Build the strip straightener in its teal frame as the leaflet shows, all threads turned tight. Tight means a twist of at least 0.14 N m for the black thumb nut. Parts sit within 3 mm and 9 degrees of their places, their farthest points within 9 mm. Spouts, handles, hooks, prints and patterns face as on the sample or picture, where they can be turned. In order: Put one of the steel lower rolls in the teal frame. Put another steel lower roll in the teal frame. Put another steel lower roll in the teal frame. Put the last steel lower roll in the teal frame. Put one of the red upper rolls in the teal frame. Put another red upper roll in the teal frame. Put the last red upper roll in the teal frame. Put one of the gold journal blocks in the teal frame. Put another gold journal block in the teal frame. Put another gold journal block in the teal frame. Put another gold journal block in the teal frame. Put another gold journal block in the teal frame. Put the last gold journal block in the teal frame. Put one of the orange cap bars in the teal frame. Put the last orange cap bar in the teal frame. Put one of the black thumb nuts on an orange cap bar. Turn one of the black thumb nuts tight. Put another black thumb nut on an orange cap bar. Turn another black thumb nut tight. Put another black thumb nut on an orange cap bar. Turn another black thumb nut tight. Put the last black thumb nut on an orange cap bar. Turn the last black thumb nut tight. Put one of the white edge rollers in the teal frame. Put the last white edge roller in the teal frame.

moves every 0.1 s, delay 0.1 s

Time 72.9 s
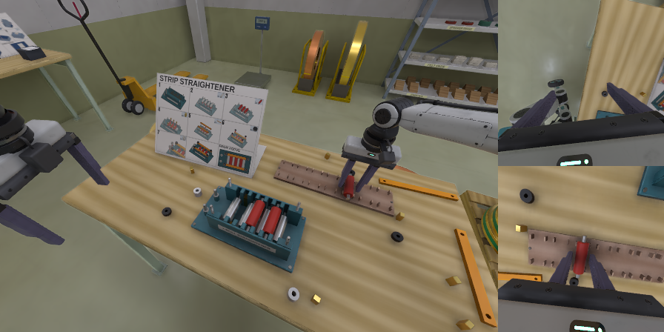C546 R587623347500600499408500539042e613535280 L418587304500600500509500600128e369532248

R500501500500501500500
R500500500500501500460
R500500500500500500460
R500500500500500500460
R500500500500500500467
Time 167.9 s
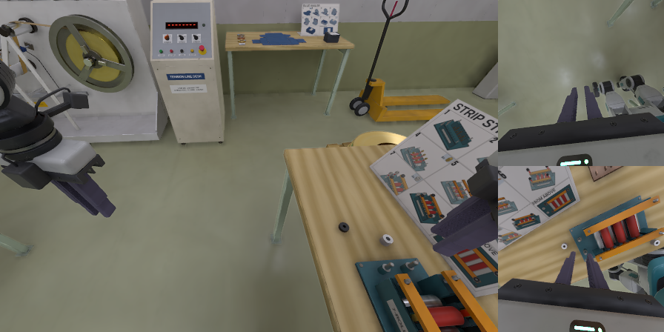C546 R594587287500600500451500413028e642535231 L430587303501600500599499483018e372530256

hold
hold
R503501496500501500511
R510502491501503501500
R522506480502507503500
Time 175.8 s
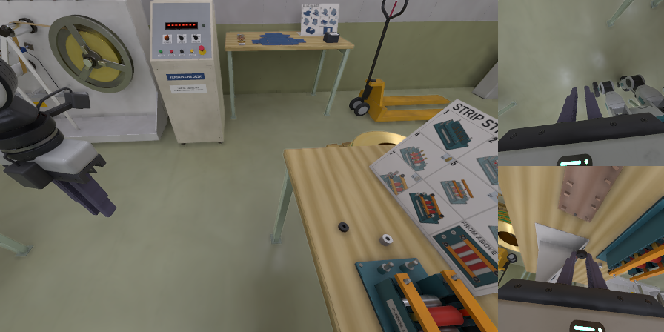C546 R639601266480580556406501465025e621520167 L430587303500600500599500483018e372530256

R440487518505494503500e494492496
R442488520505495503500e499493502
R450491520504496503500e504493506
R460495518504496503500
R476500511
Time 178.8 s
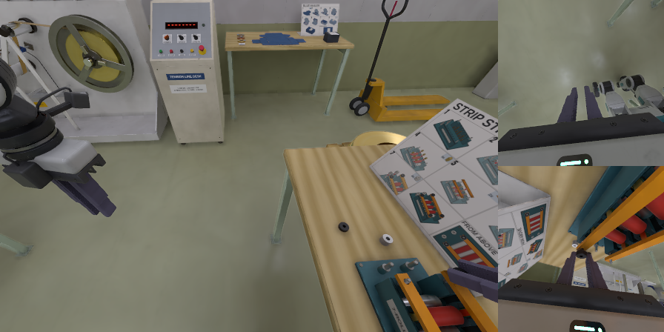C546 R604599278469573561411500455025e622516170 L430587303500600500599500484018e372530256

hold
hold
hold
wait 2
R500501499499500499500
R500501498495500498500
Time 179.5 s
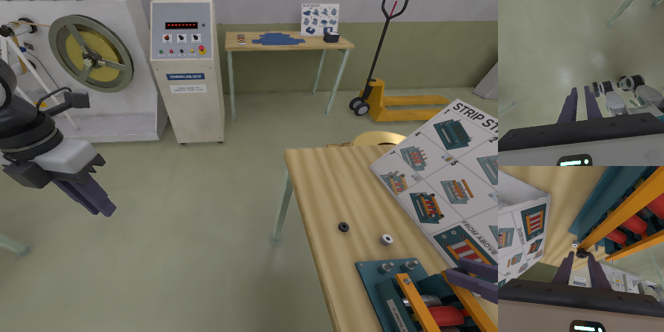C546 R604599279469573561411500455035e622516171 L430587303500600500599500483018e372530256

R501501498489500495500
R501502497483500492500
R500503497479500489500
R501504497477500488500
R502503498477500489500
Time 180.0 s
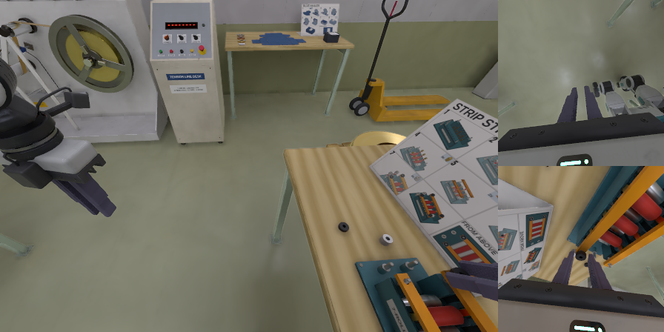C546 R604600277479589540411500454035e627504184 L430587303500600500599500483018e372530256

R502502500478500489500
R501502500480500489500
R500501500486501492500
R501500500491501495465
hold
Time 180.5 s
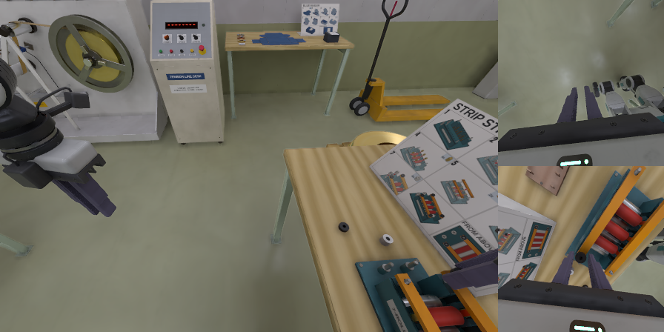C546 R605601276498600504411500455035e639516209 L430587303500600500599500483018e372529256

hold
hold
hold
hold
R500499500500518500500
R500499500500536500500
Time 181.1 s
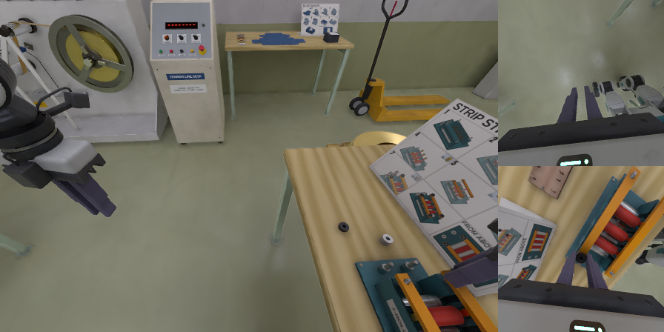C546 R605602276500600500411500455025e641521212 L430587303500600500599500484018e372530256

R500499500500546500500
R500499500500550500500
R499499500500552500500
R499499500500552500500
R499499500500546500500
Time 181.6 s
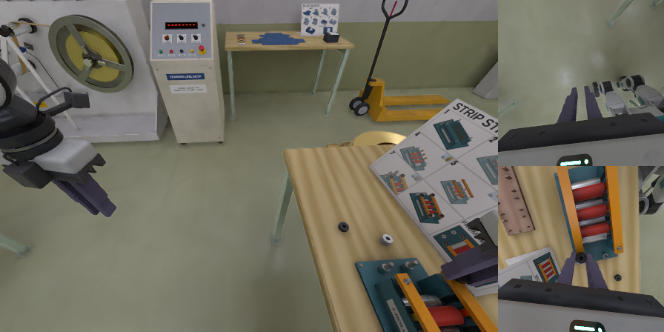C546 R605602276500600500407500538025e641520212 L430587303500600500599500484018e372530256

R499499500500537500510
R498499500500521500504
R498499500500507500500
hold
hold
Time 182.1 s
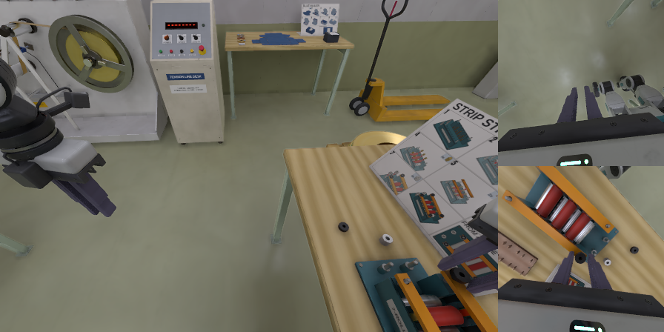C546 R605601276500600500441500581035e640519212 L430587303500600500599500483018e372530256

hold
hold
R495501497
R492501494
R498500494500499500500
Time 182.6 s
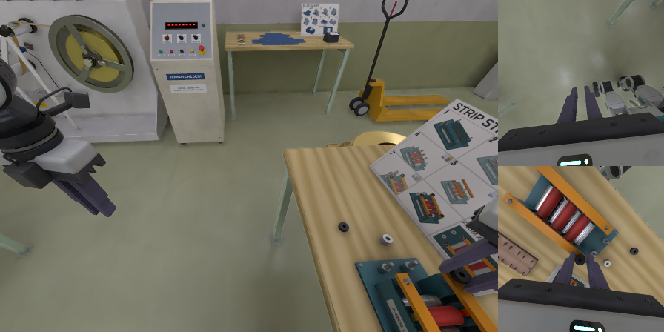C546 R604602275500600500441500581029e640519212 L430587303500600500599500483018e372530256

R508500498500498500500
R514500506500497500500
R517500512499497500500
R510500512499497500500
R499500508500497499500
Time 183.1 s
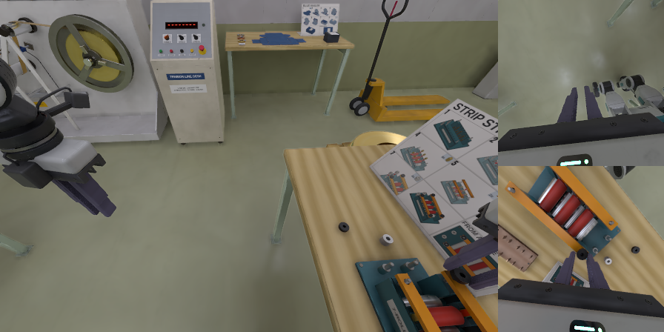C546 R608602278499600500437500578029e640518211 L430587303500600500599500483018e372530256

R488500499500498499500
R482500492500498500500
R482500489501497501500
R488500489501497501500
R500500494501497501500
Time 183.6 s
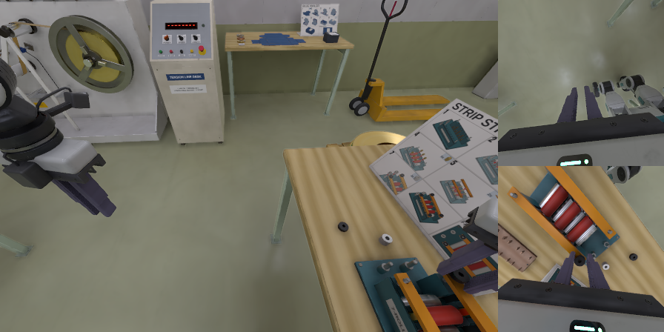C546 R603602275501600499433501574030e641521213 L430587303500600500599500484018e372530256

R511500501500497501500
R516500509500498501500
R516500514500498500500
R508500512500497499500
R497500508500497499500
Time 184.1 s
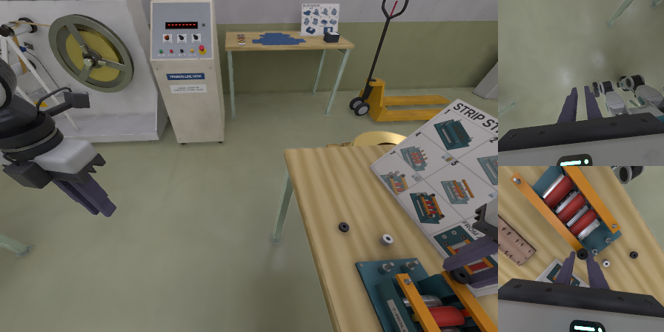C546 R608602278500600500430500571029e640519211 L430587303500600500599500483018e372530256

R488500499500497500500
R483500490500497500500
R483500486500498501500
R489500488501498501500
R501500495501497501500
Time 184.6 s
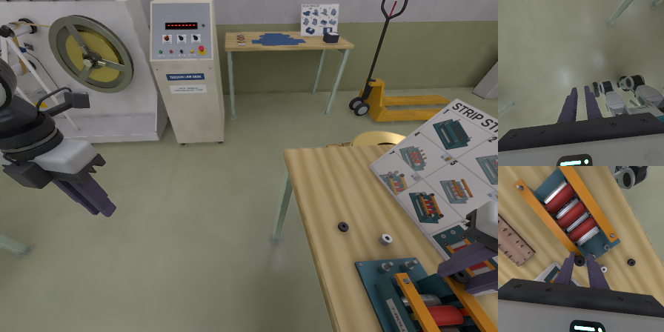C546 R603602275501600499426501567030e641521213 L430587303500600500599500484018e372530256

R510500502500497501500
R515500510500497501500
R514500515500497500500
R506500513499497499500
R497500507500498499500
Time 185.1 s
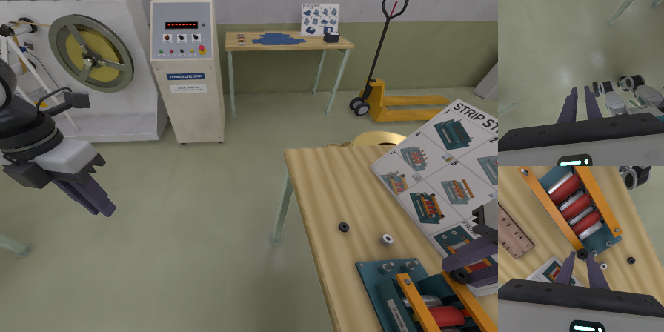C546 R608602278500600500422500562029e641520212 L430587303500600500599500483018e372530256

R488500497500498500500
R484500488500497500500
R486500485501497501500
R491500487501497501500
R501500494500497501500
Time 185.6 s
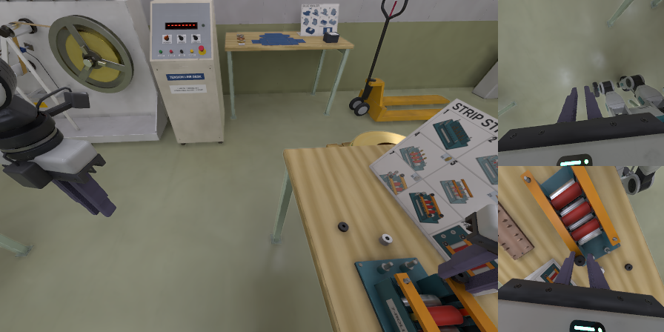C546 R603602274501600500419501558029e641520212 L430587303500600500599500484018e372530256

R510499503500497501500
R514500512500498501500
R512500517500498500500
R505500514500497499500
R498500509500497499500
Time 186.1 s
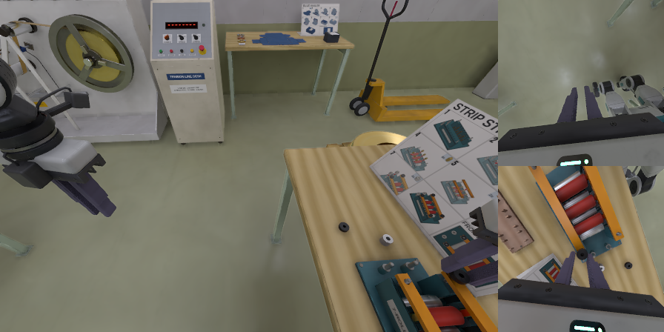C546 R608602279500600500416500554029e641520212 L430587303500600500599500483018e372530256

R495500503
R498500501
hold
hold
R491500493500499501500
R485500485500498501500
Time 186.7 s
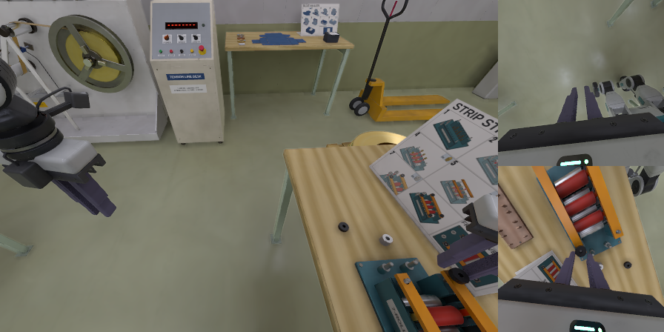C546 R607602280501600499415501552029e642528215 L430587303500600500599500483018e372530256

R486500482500498501500
R493500486501498501500
R502500495501497501500
R510500504500497501500
R512500513500497501500
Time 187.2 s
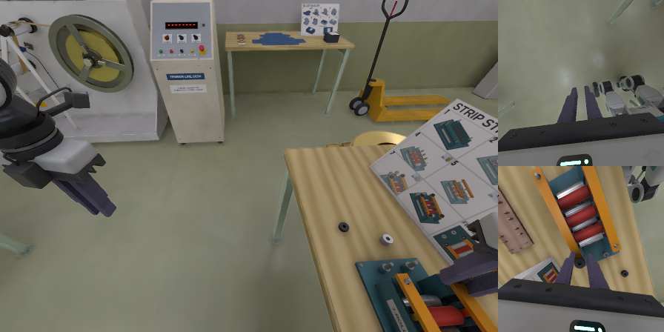C546 R604602274501600500412501548029e640516210 L430587303500600500599499483018e372530256

R510500518499497500500
R504500514499497499500
R495500506500498499500
R489500494501498500500
R487500485500497500500
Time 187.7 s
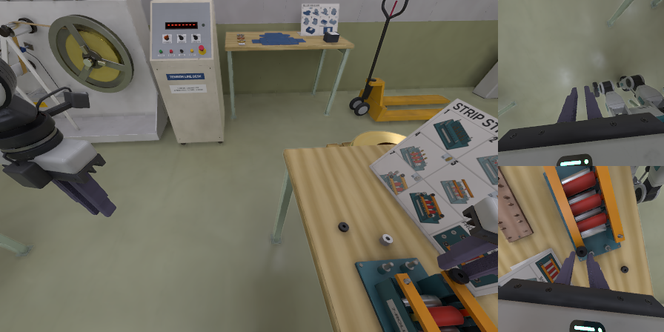C546 R606602280500600499410500543029e642527215 L430587303500600500599500483018e372530256

R488500482500497501500
R494500485501498501500
R502500494500497501500
R510500505500497501500
R511500515500498501500
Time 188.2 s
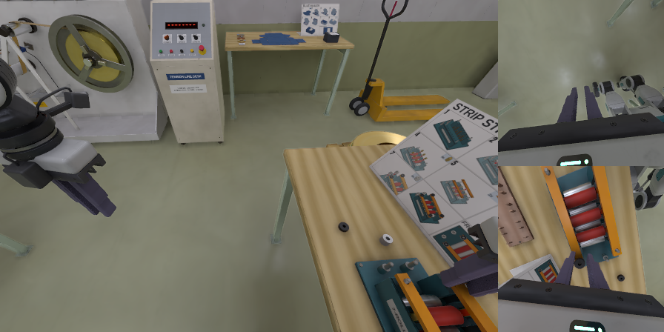C546 R604602273501600500407501538029e640515210 L430587303501600500599499483018e372530256

R508500519500497500500
R502500515500497499500
R495500506500498499500
R490500493500498500500
R489500484500497500500
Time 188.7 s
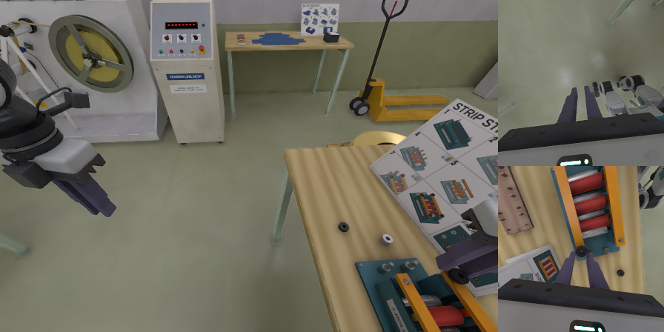C546 R606602280500600500406500533029e642527215 L430587303500600500599500483018e372530256

R490500480500497501500
R496500484500497501500
R503500495500497501500
R509500506500497501500
R509500516500498501500
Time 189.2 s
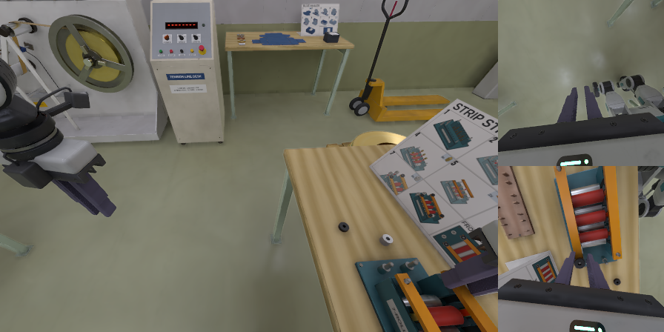C546 R605602273501600500404501527029e639515210 L430587303501600500599499484018e372530256

R507500520500498499500
R501500515500497499500
R494500505500497499500e504522508
R490501492500497500500e498490500
R491501483500497500500e494465490
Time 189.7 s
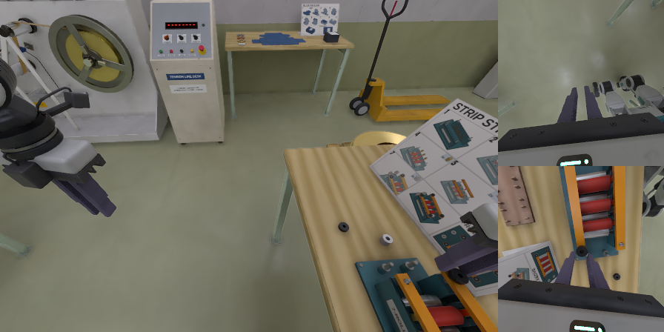C546 R605602280500600500402500522029e642528215 L430587303500600500599500483018e372530256

R493500479500498501500
R497500483500498502500
R503500495500497501500
R508500507500497500500
R508500517500497500500
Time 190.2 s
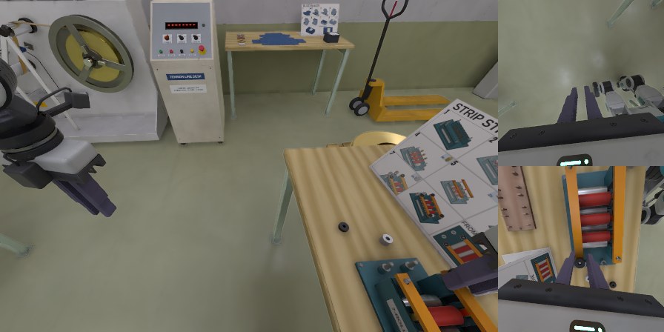C546 R605602273501600500401501517029e639513210 L430587303500600500599500483018e372530256

R504500521500498500500
R499500515500498500500
R494501505500498500500
R492500492500497499500
R493500482500497499500
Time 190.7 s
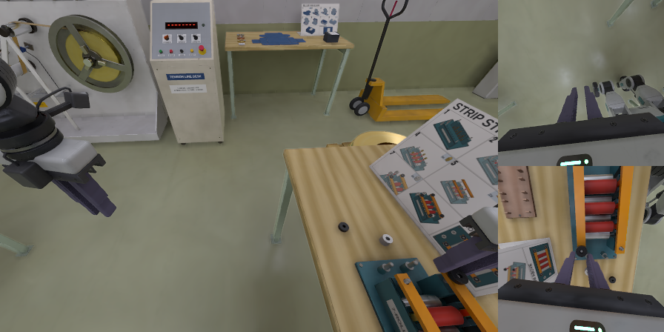C546 R605603280500600500401500512029e642527215 L430587303500600500599500483018e372530256

R495500475499497501500
R498500474497498502500
R502499491498498501500
R505500507499498501500
R503501510
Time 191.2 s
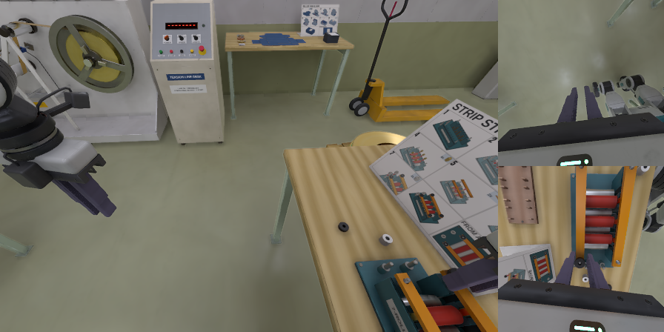C546 R605602274501600500400501506029e639513210 L430587303501600500599500483018e372530256

R499500506500500500500
R498500504
hold
R500500500
hold
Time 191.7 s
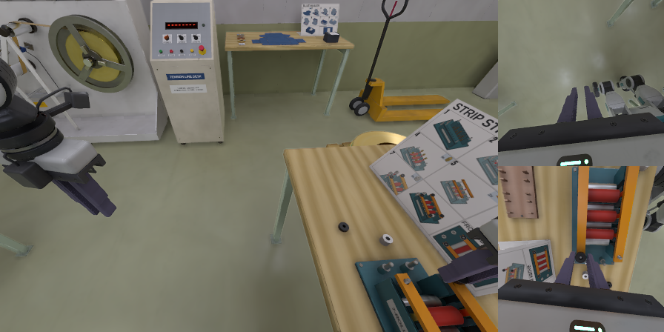C546 R605603276500600500400500505029e640518212 L430587303500600500599500483018e372530256

R500500500500500500491
R500500500
hold
hold
hold
hold
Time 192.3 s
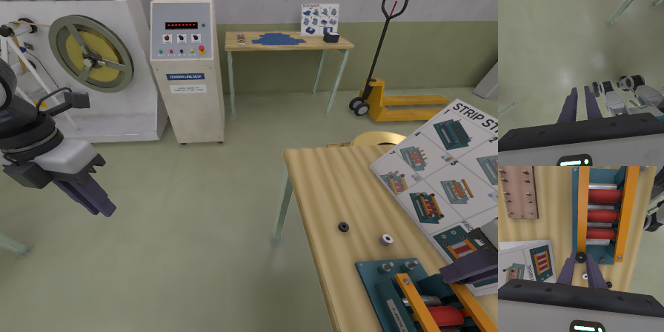C546 R605603276500600500400500505025e640518212 L430587303500600500599500483018e372530256

R499500500500501500500
R499500500500508500493
R499500500500514500500
R500500500500496500500
hold
R500500499500497500504
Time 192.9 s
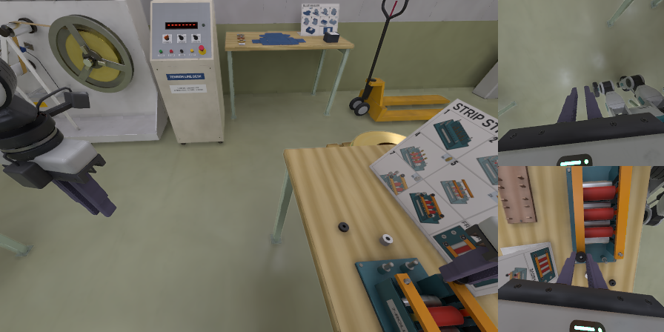C546 R605603277500600500400500508025e640518212 L430587303500600500599500483018e372530256

hold
hold
R499500499500516500500
R499500498500531500500
R499500498500534500500
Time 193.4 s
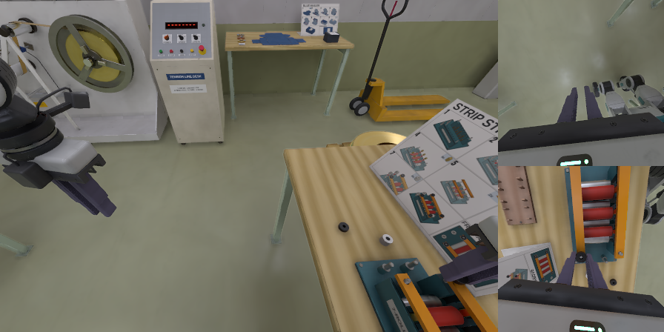C546 R605603276501600500402501521026e640518212 L430587303500600500599500483018e372530256

R499500499500531501500
R499500500500521500500
R499500500500509500490
hold
hold
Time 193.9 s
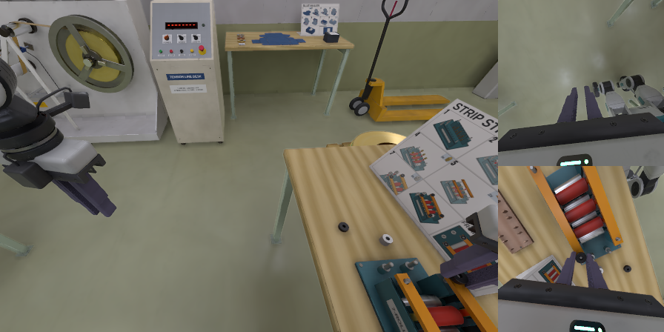C546 R605603276501600500415501552025e640517212 L430587303500600500599500483018e372530256

hold
hold
R499500500500502501504
hold
hold
R499500500500502501510
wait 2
R500500500500501500500
R500498500
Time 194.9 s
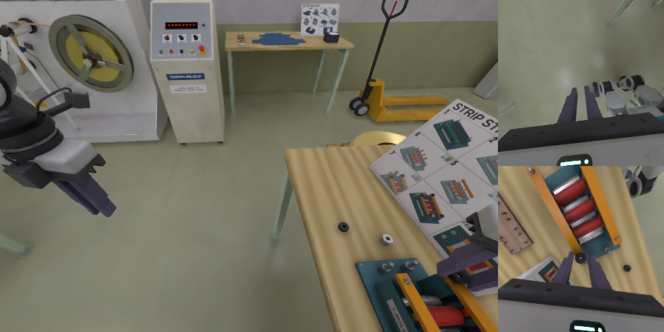C546 R605603276500600500416500554035e640517212 L430587303500600500599500483018e372530256

R500494500
R498484502
R494472506
R490471510e501502512
R487480513e498487518
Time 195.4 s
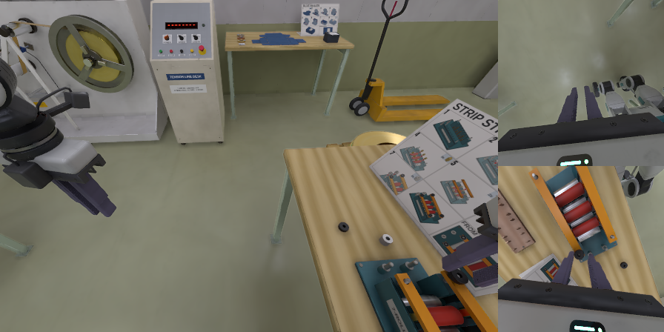C546 R604595277500600500416500554035e640517212 L430587303500600500599500484018e372530256

R484488515e494475521
R483489515e490471522
R485492514e490476519
R488496512e493484514
R492499507e496492508
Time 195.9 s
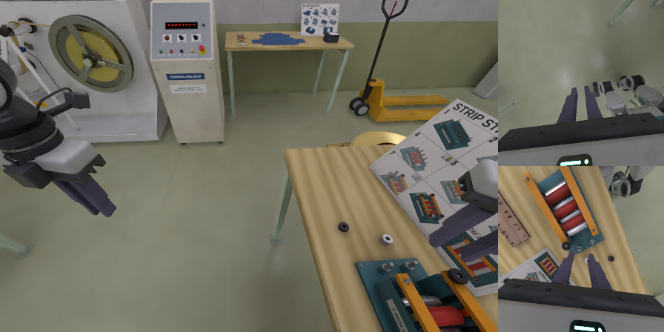C546 R596587285501600500416501554035e636505224 L430587303500600500599500483018e372530256

Re499498502
hold
R500500500500500501500
hold
hold
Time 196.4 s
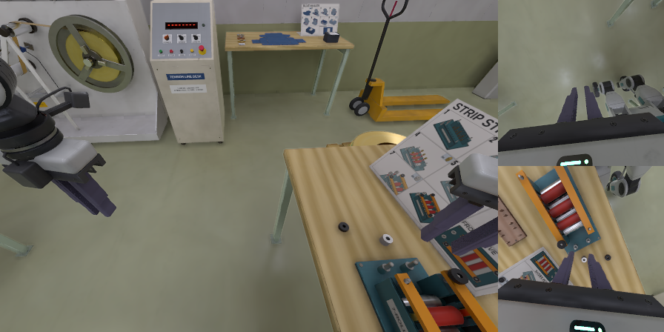C546 R594587287500600500416500554035e635503226 L430587303500600500599500483018e372530256

B500500497
B500500489
B499500479
R501500500 B498500470
L501500500 B498500461
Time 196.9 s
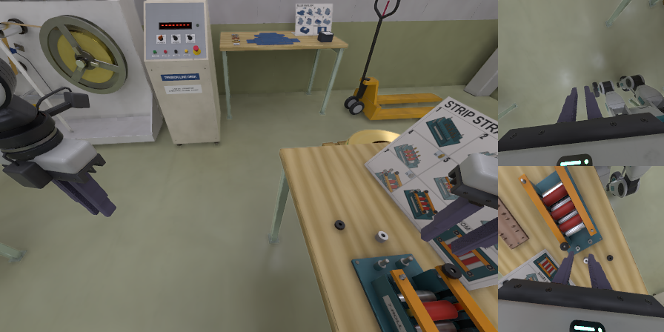C546 R594587287500600500416500554035e635503226 L430587303501600500599499484018e372530256

R501500499 B498500453
B498500445
B497500439
B497500433
L500500500 B497500428
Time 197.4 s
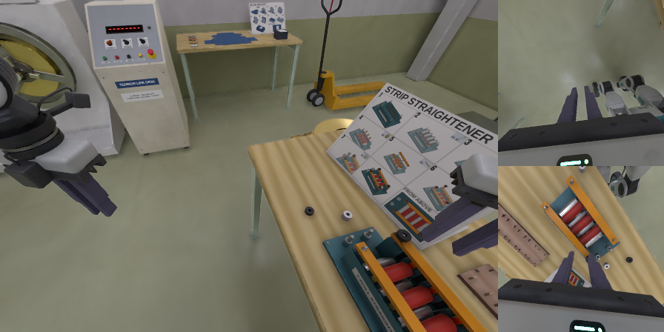C546 R594587286499600500416500554035e635503225 L430587303500600500599500483018e372529256

R500500500500501500500 L501500501 B497501424
B496501422
B496500422
B497500422
B497500422
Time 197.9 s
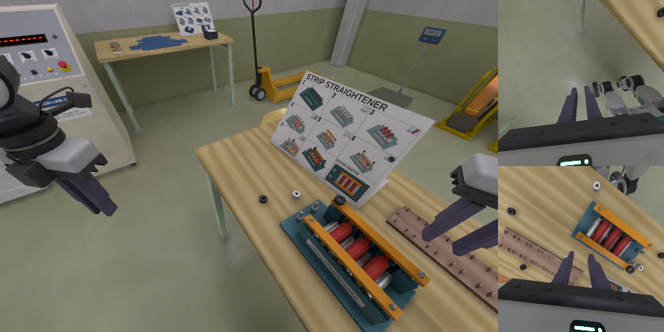C546 R594587286499600500416499555035e635503225 L431587303500600500599500483018e372529257

R500500500 B497500424
B497500429
B497500434
L499500500 B497500439
B497500445
